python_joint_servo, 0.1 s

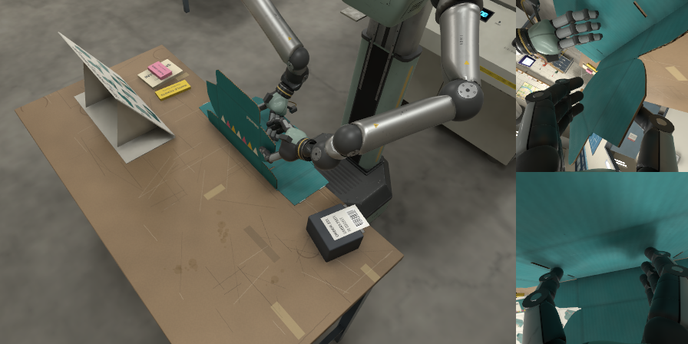R joints 81 5 -126 102 -64 -57 112, 514 -36 25, 66 -3 -75, 16 98 10, 120, tips 0 -70 145, 23 69 146, 0 68 147, -23 68 147. L joints 64 46 -75 76 -49 38 -24, 603 123 171, 3 -88 -48, 85 28 -46, 54, tips 0 36 145, 23 -36 147, 0 -36 147, -23 -36 147. Torso joints 795. Base. Camera 1143 722 1053, -39 -47 -79, -78 63 1
right.servo_j([1.412, 0.091, -2.205, 1.782, -1.124, -1.001, 1.955])
right.gripper.move(0.120)
right.move_thumb(0.000, -0.070, 0.145)
right.move_index(0.023, 0.069, 0.146)
right.move_middle(0.000, 0.068, 0.147)
right.move_ring(-0.023, 0.068, 0.147)
left.servo_j([1.108, 0.807, -1.313, 1.320, -0.860, 0.661, -0.425])
left.gripper.move(0.054)
left.move_thumb(0.000, 0.036, 0.145)
left.move_index(0.023, -0.036, 0.147)
left.move_middle(0.000, -0.036, 0.147)
left.move_ring(-0.023, -0.036, 0.147)
torso.move(0.795)
base.move(0.000, 0.000, 0.000)

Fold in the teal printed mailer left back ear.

right.servo_j([1.412, 0.100, -2.228, 1.783, -1.059, -1.005, 1.923])
right.gripper.move(0.105)
right.move_thumb(0.000, -0.066, 0.147)
right.move_index(0.023, 0.065, 0.147)
left.servo_j([1.109, 0.706, -1.283, 1.123, -0.862, 0.698, -0.311])
left.gripper.move(0.056)
left.move_thumb(0.000, 0.037, 0.145)
left.move_index(0.023, -0.036, 0.146)
left.move_middle(0.000, -0.036, 0.146)
left.move_ring(-0.023, -0.036, 0.146)
